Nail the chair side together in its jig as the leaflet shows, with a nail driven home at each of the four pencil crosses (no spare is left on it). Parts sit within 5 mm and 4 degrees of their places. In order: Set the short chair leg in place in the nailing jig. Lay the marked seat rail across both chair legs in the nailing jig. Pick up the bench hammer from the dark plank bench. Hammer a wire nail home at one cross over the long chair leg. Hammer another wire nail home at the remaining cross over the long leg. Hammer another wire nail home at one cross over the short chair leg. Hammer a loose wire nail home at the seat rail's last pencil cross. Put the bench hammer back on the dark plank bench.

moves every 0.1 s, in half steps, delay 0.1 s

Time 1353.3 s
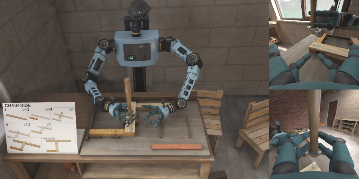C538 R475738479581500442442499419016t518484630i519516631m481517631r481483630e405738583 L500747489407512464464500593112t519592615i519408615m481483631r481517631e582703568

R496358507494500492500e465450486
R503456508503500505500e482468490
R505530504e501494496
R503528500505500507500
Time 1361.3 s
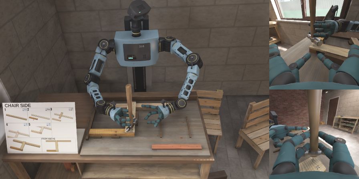C538 R475739479581499441441499419016t519484630i519516631m481517631r481483630e406739584 L500747489407512464464500593112t519592615i519408615m481483631r481517631e582703568

R505602504507500511500e530522502
R502550504505500504500e516516503
R496390507492500488500e481474492
R496454505497500495500e491488495
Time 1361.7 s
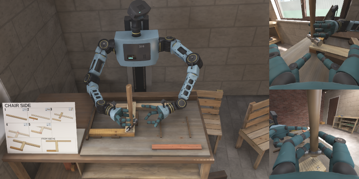C538 R475739479581500441441499419016t519484630i519516631m481517631r481483630e406739584 L500747489407512464464500593112t519592615i519408615m481483631r481517631e582703568

R505604504507498511500e530522502
R502550504503498505500e516514500
R496390507493500489500e481474492
R497454503498500496500e493490496
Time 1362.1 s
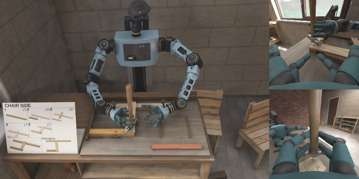C538 R475737479581499442442499419016t519484630i519516631m481517631r481483630e404737584 L500747489407512464464500593112t519592615i519408615m481483631r481517631e582703568

R506602502508500509500e531524503
R502550504502500504500e514514502
R496390507492500488500e479472490
R498454506497500497500e490488497
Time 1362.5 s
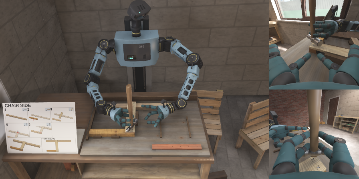C538 R475739479581500442442499419016t519484630i519516631m481517631r481483630e406739584 L500747489407512464464500593112t519592615i519408615m481483631r481517631e582703568

R505604504507500511500e531524503
R503550503503500505500e517514502
R496390505493500489500e482472490
R497454503498500496500e491488495
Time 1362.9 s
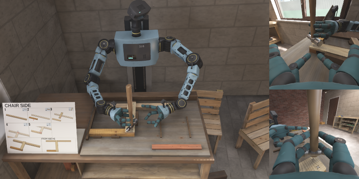C538 R475737479581499442442498419016t519484630i519516631m481517631r481483630e404737584 L500747489407512464464500593112t519592615i519408615m481483631r481517631e582703568

R505602504508500509500e530524502
R502548504503500503500e514516502
R496390507492500488500e481474492
R498454506495500496500e491488495
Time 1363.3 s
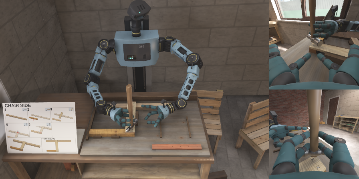C538 R475739479581500441441499419016t519484630i519516631m481517631r481483630e406739584 L500747489407512464464500593112t519592615i519408615m481483631r481517631e582703568

R505604504507500511500e531524503
R502550504505500504500e516514500
R498390506493500489500e481472489
R499454504497500497500e491488495
